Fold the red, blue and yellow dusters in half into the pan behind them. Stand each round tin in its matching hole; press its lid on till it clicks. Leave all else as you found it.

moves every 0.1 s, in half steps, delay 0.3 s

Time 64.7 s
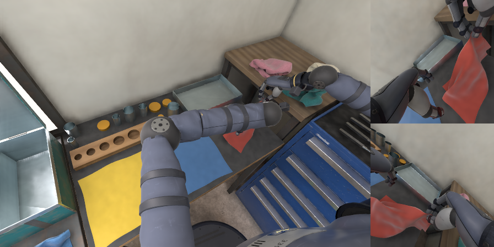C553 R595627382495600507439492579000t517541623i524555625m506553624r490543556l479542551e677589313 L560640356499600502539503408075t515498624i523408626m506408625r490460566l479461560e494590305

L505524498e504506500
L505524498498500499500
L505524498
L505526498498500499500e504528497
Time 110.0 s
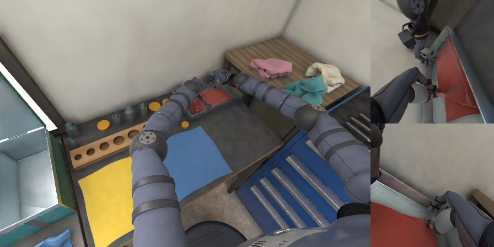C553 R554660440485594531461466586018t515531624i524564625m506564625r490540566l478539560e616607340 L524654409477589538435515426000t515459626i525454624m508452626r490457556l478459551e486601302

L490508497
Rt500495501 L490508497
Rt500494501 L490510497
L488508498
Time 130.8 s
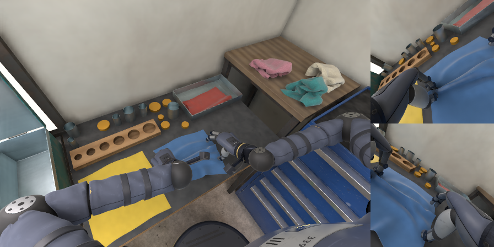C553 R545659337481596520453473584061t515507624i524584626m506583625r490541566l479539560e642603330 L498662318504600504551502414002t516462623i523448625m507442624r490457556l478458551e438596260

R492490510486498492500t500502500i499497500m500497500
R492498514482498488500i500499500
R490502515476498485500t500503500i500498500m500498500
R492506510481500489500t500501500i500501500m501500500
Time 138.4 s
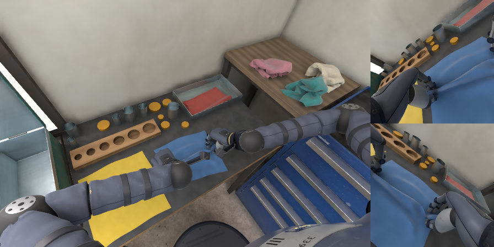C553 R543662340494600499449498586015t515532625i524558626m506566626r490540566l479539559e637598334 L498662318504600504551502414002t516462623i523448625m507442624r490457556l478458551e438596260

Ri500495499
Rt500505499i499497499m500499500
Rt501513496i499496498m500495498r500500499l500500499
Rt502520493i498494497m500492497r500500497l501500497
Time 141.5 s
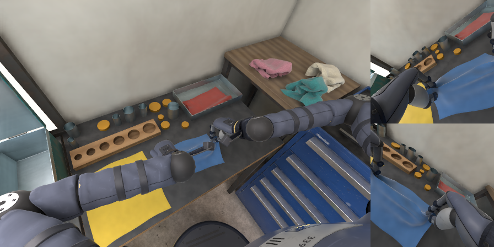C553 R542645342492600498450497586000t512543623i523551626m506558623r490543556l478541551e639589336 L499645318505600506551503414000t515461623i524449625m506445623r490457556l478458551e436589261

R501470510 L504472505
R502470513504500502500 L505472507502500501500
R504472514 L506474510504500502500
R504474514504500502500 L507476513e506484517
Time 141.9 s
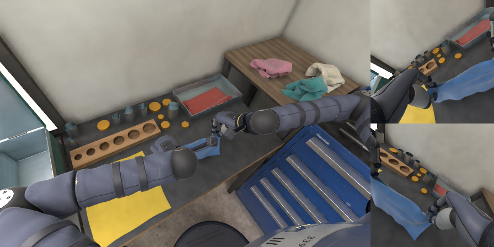C553 R543638344490599500450495586000t512543623i523550626m506557623r490543556l478541551e640586337 L500639319505599509551505414000t515461623i525449625m506445623r490457556l478458551e436587262

R504474518 L505476516504500502500
R507474520504502502500 L506476519505500503500
R507476520505502503500 L507476520
R506478519505500503500 L507480520504498502500
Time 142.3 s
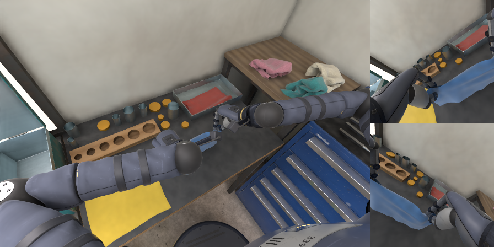C553 R543632347488599502450492586000t512543623i523550626m506557623r490543556l478541551e642583337 L501633322503599511551508414000t515461623i525449625m506445623r490457556l478458551e437584265

R505482516504500502500 L506484515504498502500
R505488512 L503488511504500502500
R501494507502500501500 L501494507
L501498503
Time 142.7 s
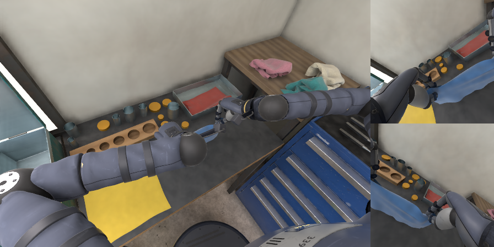C553 R545627351487599505451489586000t512543623i523550626m506557623r490543556l478541551e645581336 L502629326502599514552511415000t515461623i525449625m506445623r490457556l478458551e439582268

R500500500
hold
hold
hold
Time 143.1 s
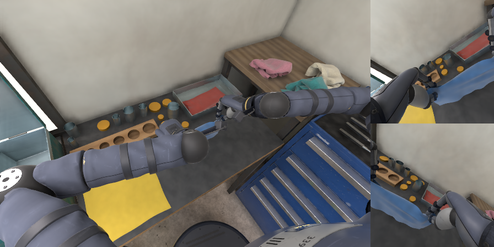C553 R545627352486599506451488586000t512543623i523550626m506557623r490543556l478541551e645581336 L502628327501599515551512415000t515461623i525449625m506445623r490457556l478458551e439582269

hold
hold
hold
hold
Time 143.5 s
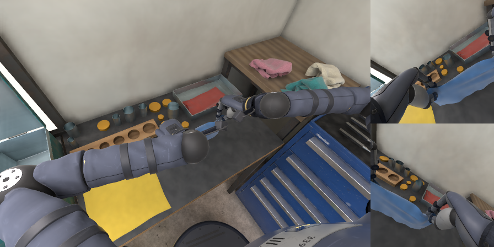C553 R545627352486599506451488586000t512543623i523550626m506557623r490543556l478541551e645581336 L502628327501599515551512415000t515461623i525449625m506445623r490457556l478458551e439582269

hold
hold
R507498504 L506498506
R513496509 L515496510
R525494521502500501500 L525494521502502501500
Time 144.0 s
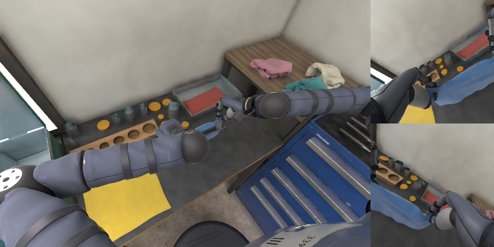C553 R545627352486599506451488586000t512543623i523550626m506557623r490543556l478541551e645581336 L502628327501599515551512415000t515461623i525449625m506445623r490457556l478458551e439582269

R535494531e534486484 L534494530504502502500
R542492539504500500500e540484481 L541492538504502502500
R544490545506500501500e539488478 L544492545505502503500
R543492546 L543492546505504503500
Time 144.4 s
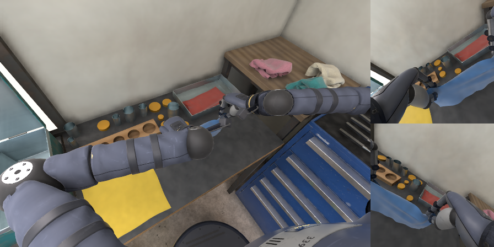C553 R551625358486599507451487586000t512543623i523550626m506557623r490543556l478541551e650579333 L508627333501599516550514415000t515461623i525449625m506445623r490457556l478458551e443582275

R540492547505500503500 L540492547505504503500e540492540
R535494549508502502500 L535494549505502503500e537490536
R532494550506502501500 L532494550505502503500
R530496549506500501500 L530496549507504504500
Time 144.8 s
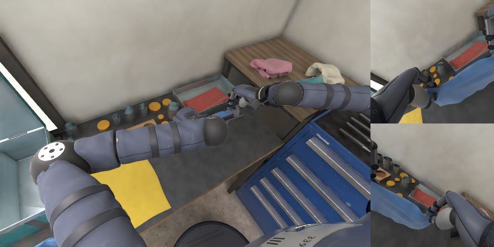C553 R560624368485598512451482585000t512543623i523550626m506557623r490543556l478541551e659577329 L517625343499598520548518414000t515461623i525449625m506445623r490457556l478458551e452582284

R529496548508500502500 L529498548508504502500
R528498549508500502500 L526500548508504502500
R524500552508500502500 L524500552507504504500
R521500557509502500500 L522500555509504505500
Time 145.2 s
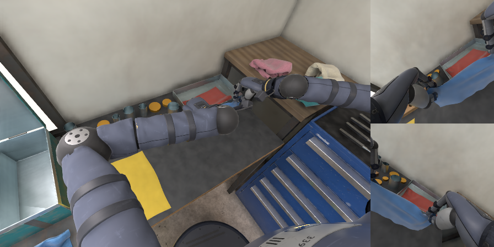C553 R566623378484597516452478585000t512543623i523550626m506557623r490543556l478541551e663577326 L523625353497597523546522414000t515461623i525449625m506445623r490457556l478458551e460581291

R519500561511502501500e500498500 L519500561510504503500e531492519
R518500562511500504500e496498503 L517500564510504503500
R514500565512500502500e492498507 L514498565511506504500
R508500564511500501500e485506510 L509500562511506504500
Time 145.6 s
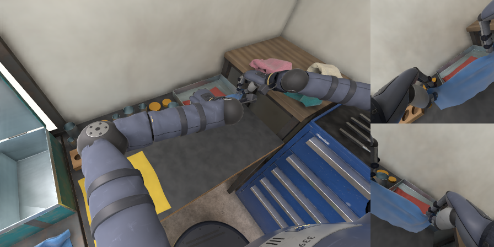C553 R571623390483596522452472583000t512543623i523550626m506557623r490543556l478541551e664577325 L528625365495596529542528414000t515461623i525449625m506445623r490457556l478458551e467581295

R502498563511500504500e482506513 L502500563511504504500
R495502559511500504500e479510514 L494500561511502504500
R490500556511500504500e472514517 L487500557511502504500
R481500551509502505500e466514520 L480500553511502504500
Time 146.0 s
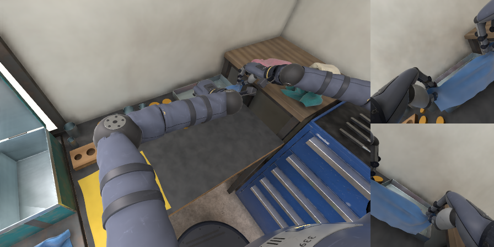C553 R573623405481594530453465581000t512543623i523550626m506557623r490543556l478541551e661577327 L530625380493593536538536415000t515461623i525449625m506445623r490457556l478458551e474580298

R475502550509502505500e464514519 L473502549511500504500
R469502552509500505500e459512521 L469502549510500503500
R468502553509500505500 L467502552510500503500
R468504553509500505500 L467504552510500503500
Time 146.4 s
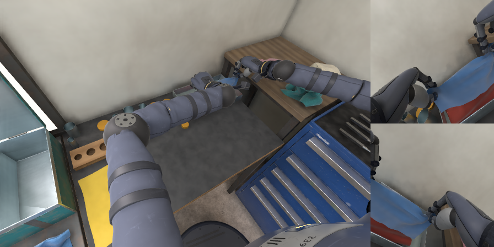C553 R569623417478591536454458578000t512543623i523550626m506557623r490543556l478541551e654580332 L526625392490590543536544418000t515461623i525449625m506445623r490457556l478458551e477581300

R468506553511500506500 L467506552510498503500t501490497
R469508552509500505500 L468508553510498503500
R470510550507500504500 L470510550508500502500
R472514546507502504500 L470514545508500502500
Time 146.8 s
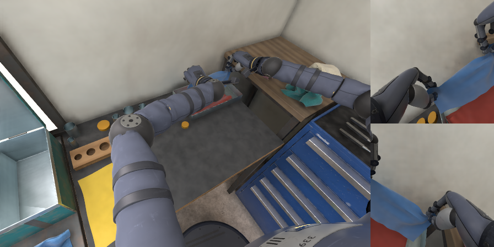C553 R562624429475587542456451575000t512543623i523550626m506557623r490543556l478541551e643583336 L519626404488586549535550421000t516461623i525449625m506445623r490457556l478458551e480583300

R474520543507502504500 L474520543508500502500
R478528536505500503500 L478528536506498501500
R484532530506500501500 L483532527506498501500t501490496
R489526519 L490528518
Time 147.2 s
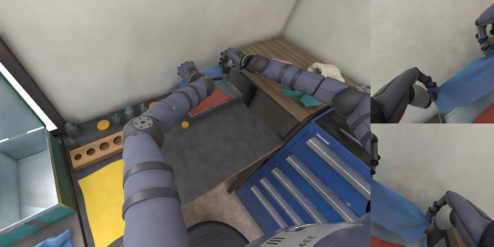C553 R555627439472584546458446573000t512543623i523550626m506557623r490543556l478541551e630586339 L513629415486583553534555424000t516460623i525449625m506445623r490457556l478458551e487586302

R494516511 L494516511
R497504505 L496506503
hold
L498500499
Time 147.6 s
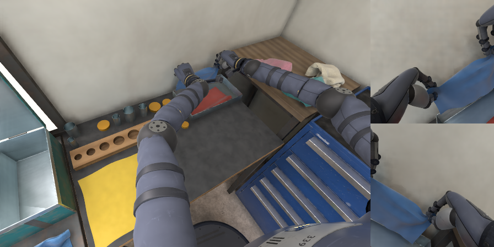C553 R553633444472583548458444572000t512543623i523550626m506557623r490543556l478541551e621588340 L510635419485582555535557425000t516460623i525449625m506445623r490457556l478458551e493590302

hold
hold
hold
hold
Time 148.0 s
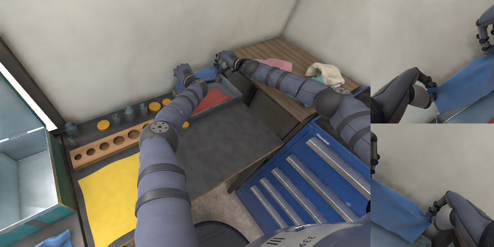C553 R553633444472583548458444572000t512543623i523550626m506557623r490543556l478541551e621588340 L510635419485582556535557425000t516460623i525449625m506445623r490457556l478458551e493590302

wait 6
R500502500 L500502500
R501506498 L501506498
R502510496 L502512496
R503514495 L503518495
R504518493498500499500 L504522493498500499500
R505520491 L505522491
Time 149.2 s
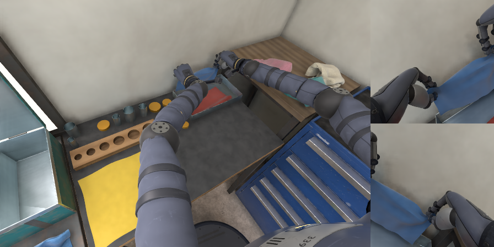C553 R553634444472583548458444571000t512543623i523550626m506557623r490543556l478541551e621589340 L510636419485582556535557425000t516460623i525449625m506445623r490457556l478458551e494591302

R505518491498500499500 L506522489498500499500
R506520489 L506520489
R507520488498500499500 L506518489498500499500
R508520486 L506518489
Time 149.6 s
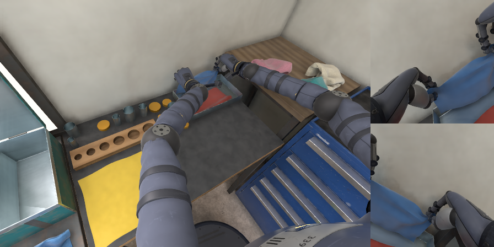C553 R554638443472584547458445572000t512543623i523550626m506557623r490543556l478541551e622592339 L511641418486582555535556425000t516460623i525449625m506445623r490457556l478458551e494594301

R508520486498500499500 L507518488498500499500
R508518486 L508518486e493518492
R510518485498500499500 L508516486498502499500e492520493
R510518482 L508516486e493518492
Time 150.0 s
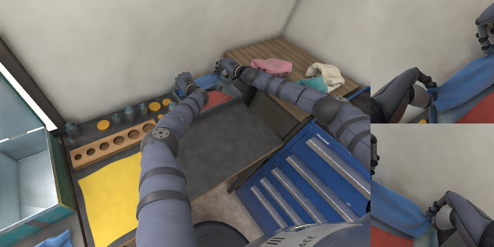C553 R555642440473584546457446573000t512543623i523550626m506557623r490543556l478541551e625596338 L512645415486583554535555424000t516460623i525449625m506445623r490457556l478458551e493596301

R510518482498500499500 L508512486498500499500e494512494
R510518482 L509514484496500500500
R510516482496500498500 L509514484
R510514482 L509512484496500498500
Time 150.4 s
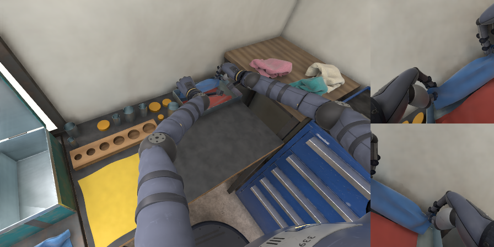C553 R557646436473585545457447573000t512543623i523550626m506557623r490543556l478541551e629600336 L514648412487584553535554423000t516460623i525449625m506445623r490457556l478458551e492599299

R510512482496500498500 L509510484496500498500
R512514482496500498500 L509510484496500498500
R511514481495500497500 L510512482496500498500
R511512481495500497500 L510510482495500497500
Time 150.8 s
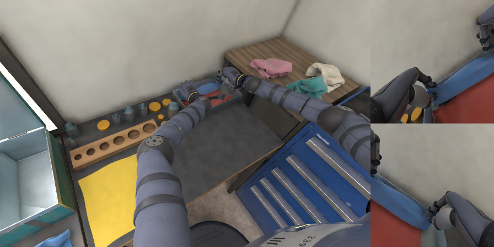C553 R559650433475586544456449574000t512543623i523550626m506557623r490543556l478541551e632602334 L516651409488585551535551422000t516460623i525449625m506445623r490457556l478458551e490601298

R510510482496500498500 L509508484
R509508484496498498500 L508506486496502500500
R506506489 L505506491496500500500
R503502495498500499500 L505502496
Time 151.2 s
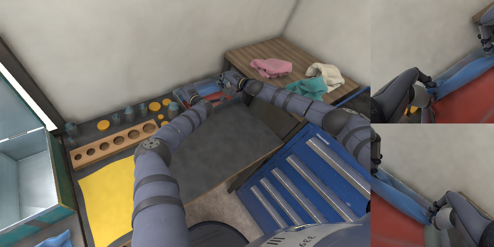C553 R562653429476588541456453576000t512543623i523550626m506557623r490543556l478541551e636603332 L518654405489587548536548420000t516460623i525449625m506445623r490457556l478458551e489602297

R500502496
R501500498e503490504
Re501492503
hold
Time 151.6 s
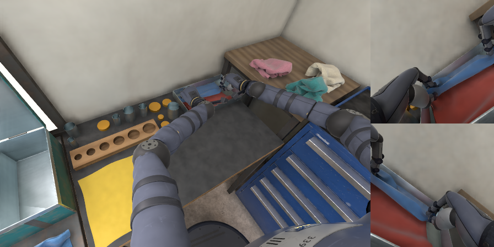C553 R563654427477589539455454577000t512543623i523550626m506557623r490543556l478541551e638602332 L519655403489588546536547419000t516460623i525449625m506445623r490457556l478458551e489603297

hold
hold
L499500497
R502500496 L500500496
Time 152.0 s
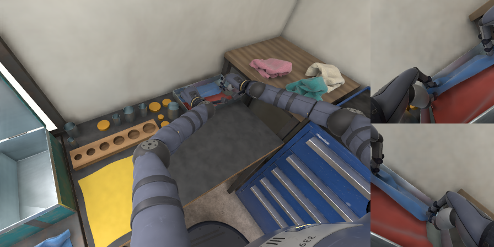C553 R563654426477589539455455577000t512543623i523550626m506557623r490543556l478541551e638601332 L519655403489588546536547419000t516460623i525449625m506445623r490457556l478458551e489602297

R504500493 L501500494
R507502492 L503500490498500499500
R508502490498500499500 L506500489
R508504489 L507502488
R508504489 L505502487
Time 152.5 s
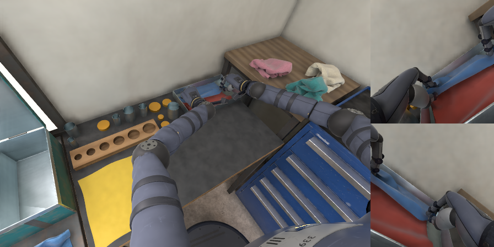C553 R564654426477589539455454577000t512543623i523550626m506557623r490543556l478541551e639602332 L520655402489588546536546419000t516460623i525449625m506445623r490457556l478458551e488603296

R508504489498500499500 L505502487
R506500489 L507500488498502499500
R508500490 L506500489
R506502494 L501500494
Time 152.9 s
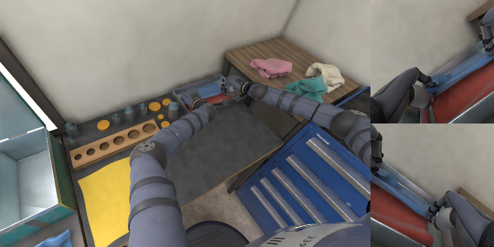C553 R566655423477590538454456577000t512543623i523550626m506557623r490543556l478541551e642602331 L521655399490588546536546419000t516460623i525449625m506445623r490457556l478458551e486604296

R502502496 L500502496
hold
hold
hold
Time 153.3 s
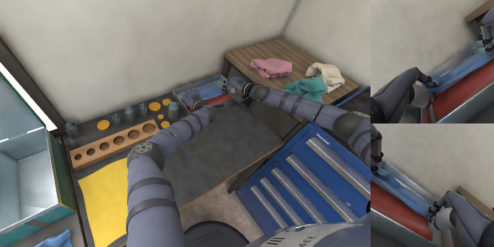C553 R567655422477590538454456577000t512543623i523550626m506557623r490543556l478541551e643602330 L522655398491589545536545418000t516460623i525449625m506445623r490457556l478458551e485604295

Rt504514494i498490496m500497498r500500501l500500501 Lt501492497i498506498m499501499l500501501
Rt503503498i500501499m500502500r500500503l501498502 Lt500500499i499498500m500496501r500501502l501502503
Rt503489501i500512500m501508502r500498508l501498505 Lt500509501i499488500m500490502r500502507l501502506
Rt502484501i500516500m501509502r500499506l501498507 Lt500512502i500485501m500489502r500502505l501502507
Rt502482502i499516500m501508502r500499503l500499506 Lt500512502i500487500m500492501r500501503
Rt500491501i500508500m500503501r500500502 Lt500506501i500494500r500500502
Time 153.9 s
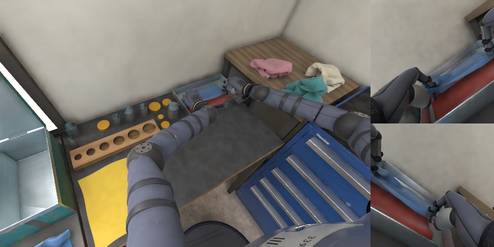C553 R567655422478590538454456577005t514539623i524556625m506562624r490541561l479539554e643602330 L522655398491589545536545418009t515464623i524442625m506438625r490459560l479460555e485604295

Rt500498500i500502500m500501500r500500502 Lr500500502l500500502
Rt500501500r500500502l500500501 Lr500500502l500500501
Rr500500502 Lr500500502
Lr500500502
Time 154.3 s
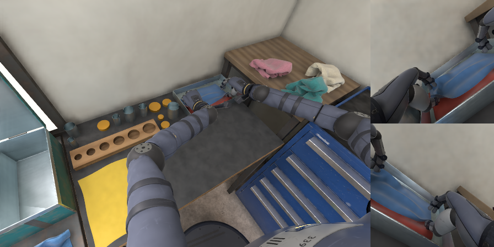C553 R567655422478590538454456577026t515526624i524567626m507567625r490541564l479539559e643602330 L522655398491589545536545418025t515473625i524433626m506433625r490459563l479461559e485604295

Rr500499501
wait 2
R504498500502500496500 L497498496
R510496503504500493500 L493496492
R516492504507500488500 L484490487498500499500e476490498
R519488506507500483500 L482484483
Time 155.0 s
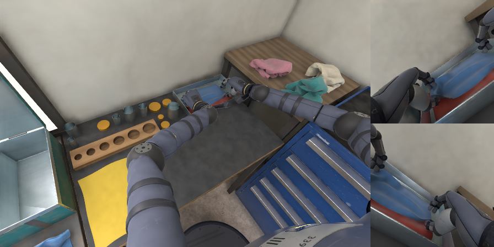C553 R567655422478590538454456577025t515527624i524567626m507567625r490540566l478539560e643602330 L522655397491589545536545418025t515473625i524433626m506433625r490459566l478461560e485604295

R519482503504502484500 L484478484498500499500
R512472502501502489500 L492472489496500498500
R507462499498500495500 L499462493494500499500
R506456497496500495500 L501456494492500498500
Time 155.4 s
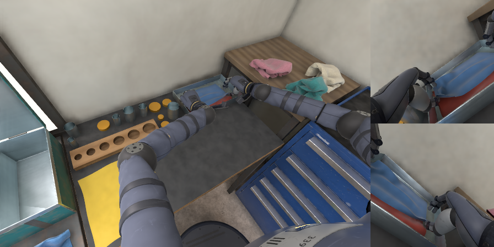C553 R571652423489590542450458576025t515527624i524567626m507567625r490540566l478539560e645600330 L518651394491589544536544418025t515473625i524433626m506433625r490459566l478461560e479602294

R506456494493500496500 L501456494493500496500
R500460491492500498500 L500460491492500498500e486474504
R499462486492500498500 L501464487492500498500e486474504
R499466481489502499500 L500466479492498498500e484478500
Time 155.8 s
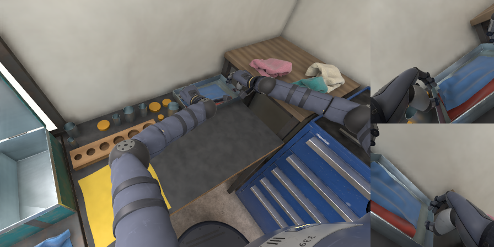C553 R573644422492591540448462577025t515527624i524567626m507567625r490540566l478539560e648593331 L519644393493592540537539416025t515473625i524433626m506433625r490459566l478461560e475598294

R497468473489502499500 L498468470490498497500e480484496
R493470467488500500500 L497470464490496497500e478484495
R491470463487500502500e514476499 L494472460490496497500e477484492
R490472460487500502500e513476498 L495474459490496497500e477486492
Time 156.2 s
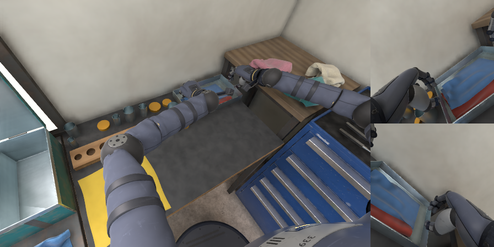C553 R573637418493594533449468580025t515527624i524567626m507567625r490540566l478539560e650588332 L519636388494594534538533414025t515473625i524433626m506433625r490459566l478461560e472593294

R488476459489500503500 L492478457492496498500
R486478458489500503500 L492480457492496498500
R485480460489502503500 L488482459492496498500
R484484462490502501500 L488486459492496498500
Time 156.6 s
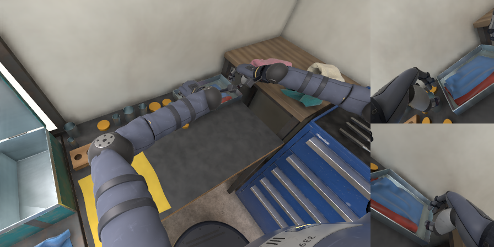C553 R570631409491596525449474582025t515527624i524567626m507567625r490540566l478539560e653584331 L517631379495596528542527413025t515473625i524433626m506433625r490459566l478461560e466590292

R484490464492500502500 L488492464492496498500
R483494465495500502500 L486494467
R482496467493500501500 L486496467496498500500
R482496467493500501500 L484496466494498499500e478494486
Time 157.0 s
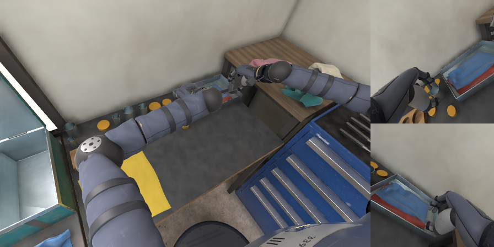C553 R567628399489598518451479585025t515527624i524567626m507567625r490540566l478539560e654582331 L514628369496597522545521413025t515473625i524433626m506433625r490459566l478461560e462589290

R482496467495500502500 L483496468494498499500e478492486
R480496466495500502500 L483496468496498500500e478492486
R479496468495500502500 L482496467496498500500
R479496468496500500500 L480498466496498500500
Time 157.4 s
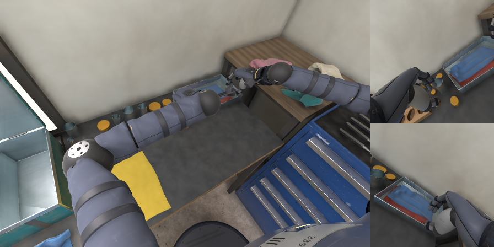C553 R563627393489598514451482585025t515527624i524567626m507567625r490540566l478539560e654582331 L511627362497598519546518413025t515473625i524433626m506433625r490459566l478461560e457589286

R477496467496498500500 L480498466495498497500
R475496466495498502500 L480498466
R476498464495500502500e487496507 L477496467496498500500
R475498466496500500500e486492508 L477496467496498500500
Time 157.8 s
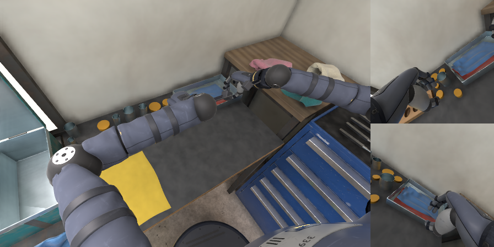C553 R558626386488599511451485586025t515527624i524567626m507567625r490540566l478539560e653583332 L507626355497599516548515413025t515473625i524433626m506433625r490459566l478461560e452588282

R475498466496500500500 L477498467496498500500
R474498465 L474500468496498500500
R471498466497500501500 L473498467
R471498466496500500500 L473498467497498501500
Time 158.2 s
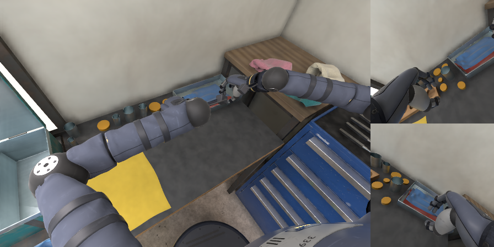C553 R553626378487599507451488586025t515527624i524567626m507567625r490540566l478539560e650582333 L502626348497599513549513414025t515473625i524433626m506433625r490459566l478461560e447588277

R471498466496500500500 L473498467496498500500
R468498467497500501500 L471498466
R468500467497500501500 L468498467497500501500
R466498466 L467500468e475488463
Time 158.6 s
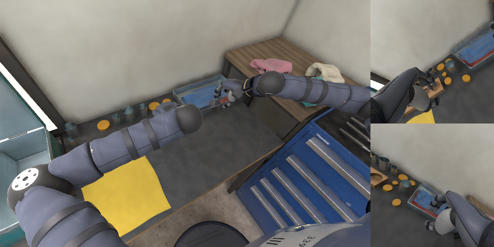C553 R547625370487599504451490587025t515527624i524567626m507567625r490540566l478539560e645583335 L497625340497599511550511414025t515473625i524433626m506433625r490459566l478461560e442587271

R466498466497498501500 L467500468497498501500
R466500466 L467498468
R469500469 L470498472
R471500475 L474500477
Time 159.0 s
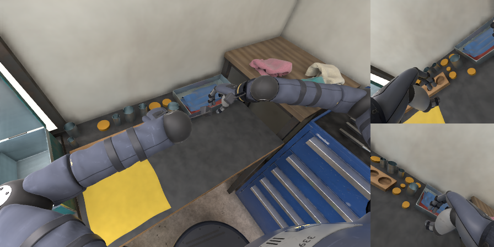C553 R539625363487599503451491586025t515527624i524567626m507567625r490540566l478539560e639585337 L489625333497600509550510414025t515473625i524433626m506433625r490459566l478461560e436586262

R480500482 L481500485
R490500490e486494504 L489500492
R496500495 L496500495
hold
